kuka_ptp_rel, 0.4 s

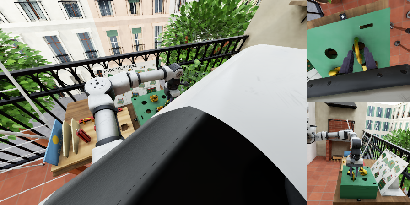R joints 13 99 93 96 82 87 2, 498 -467 140, 1 0 -100, -93 36 -1, 26. Torso joints 607. Base. Camera 228 -55 638, 49 -47 -73, -69 -72 0

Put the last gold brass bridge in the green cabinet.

PTP_REL {A1 -4.04, A2 3.80, A3 -4.50, A4 1.19, A5 -4.24, A6 3.70, A7 2.13}
